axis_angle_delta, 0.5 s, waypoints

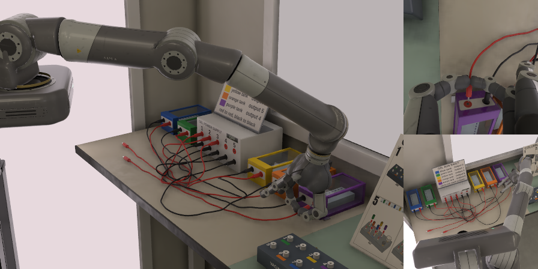R 735 -128 815, -16 22 -96, -47 84 27, 0, tips 0 -13 158, 30 102 174, 0 8 160, -30 95 176. Base. Camera 293 -1493 1590, 13 92 -36, 99 -14 -1

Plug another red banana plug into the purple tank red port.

position: 1.1 0.5 0.2; rotation: 0.35 -0.92 -0.18 1.9; thumb: 0.0 0.5 -0.3; index: 0.0 0.7 -0.5; middle: 0.0 -0.9 -0.5; ring: 0.0 0.0 0.0
base: 0.0 0.0 0.0
